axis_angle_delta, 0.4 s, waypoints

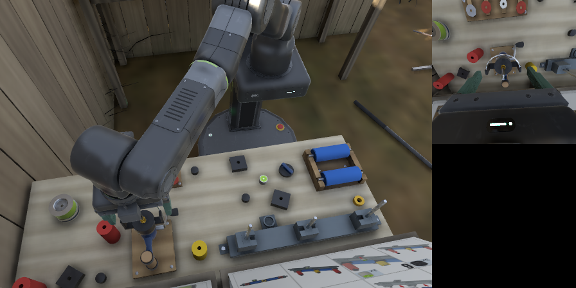R 631 -437 166, 0 0 -100, -4 100 0, 102. Camera 868 -321 750, -55 9 -83, 14 99 1

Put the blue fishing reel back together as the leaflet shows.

position: -0.2 5.9 5.1
